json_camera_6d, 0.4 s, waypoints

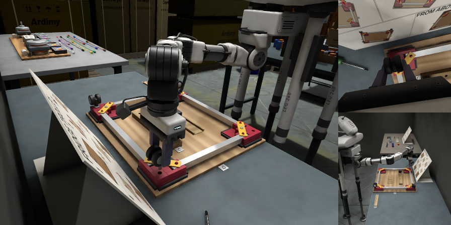R -21 103 545, -5 89 45, -58 -39 71, 37. Base. Camera 420, 5 -89 -45
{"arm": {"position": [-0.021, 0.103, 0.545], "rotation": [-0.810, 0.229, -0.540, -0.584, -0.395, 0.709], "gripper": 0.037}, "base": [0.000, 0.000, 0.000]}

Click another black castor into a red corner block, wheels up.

{"arm": {"position": [-0.021, 0.109, 0.549], "rotation": [-0.810, 0.229, -0.540, -0.584, -0.394, 0.709], "gripper": 0.027}, "base": [0.000, 0.000, 0.000]}
